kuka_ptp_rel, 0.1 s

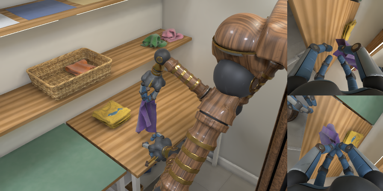R joints -25 20 5 105 -2 -107 40, 682 -8 329, 29 10 -95, 90 -36 24, 8, tips 0 -12 180, 13 1 181, -1 16 180, -6 1 177. L joints 85 40 -147 104 -47 -38 -29, 558 92 124, 83 -30 -47, 50 78 37, 34, tips 0 27 179, 26 0 179, 0 -27 179, -26 0 179. Torso joints 581. Base. Camera -210 918 1196, 59 -59 -55, -72 -69 -3

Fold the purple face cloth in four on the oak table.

R: PTP_REL {A1 0.12, A2 0.03, A3 -0.12, A4 0.09, A5 -0.04, A6 -0.07, A7 -0.53}
R: GRIP(0.4)
L: PTP_REL {A1 0.14, A2 -0.06, A3 0.06, A4 0.06, A5 -0.15, A6 0.44, A7 0.58}
L: GRIP(34.3)
